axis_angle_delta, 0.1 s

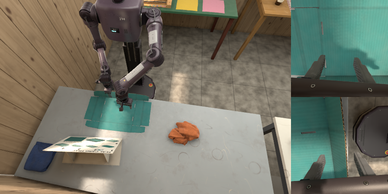R 410 -78 57, 0 0 -100, -100 -5 0, 61. L 535 87 95, -1 0 -100, -6 -100 0, 61. Base. Camera 1025 354 1231, -46 -10 -88, -17 99 -3

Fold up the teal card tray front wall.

right position: 0.0 0.0 0.0
left position: 0.0 -0.2 -1.4; rotation: 0.03 -0.07 1.00 4.8
base: 0.0 0.0 0.0
